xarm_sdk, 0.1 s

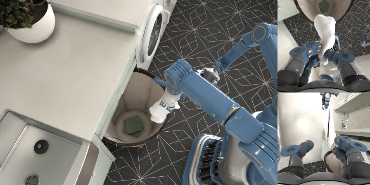R 385 -251 838, 35 87 34, 93 -37 1, 45, tips 0 -35 116, 15 33 118, -15 32 117. L 499 8 1059, 0 0 -100, -24 -97 0, 2, tips 0 11 113, 20 -12 115, -13 -15 116. Camera 467 377 1898, 19 -39 -90, -93 -36 -4
right.set_servo_cartesian([384.6, -251.1, 838.2, 1.0, -70.4, -112.9])
right.set_gripper_position(333)
right.move_thumb(0.0, -34.8, 116.1)
right.move_index(15.3, 32.9, 117.9)
right.move_middle(-15.3, 32.4, 117.0)
left.set_servo_cartesian([498.8, 8.1, 1059.5, -180.0, 0.0, -14.0])
left.set_gripper_position(16)
left.move_thumb(0.0, 11.0, 112.8)
left.move_index(19.8, -12.4, 114.7)
left.move_middle(-13.5, -15.1, 115.7)

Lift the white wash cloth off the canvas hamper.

right.set_servo_cartesian([383.5, -251.3, 838.9, -0.5, -70.2, -111.5])
right.move_thumb(0.0, -34.7, 116.1)
right.move_index(15.3, 33.4, 118.0)
right.move_middle(-15.3, 32.6, 116.9)
left.set_servo_cartesian([491.5, -2.5, 1084.1, -180.0, 0.0, -3.0])
left.set_gripper_position(0)
left.move_thumb(0.0, 1.8, 106.5)
left.move_index(15.2, -5.3, 110.4)
left.move_middle(-14.8, -5.6, 110.3)
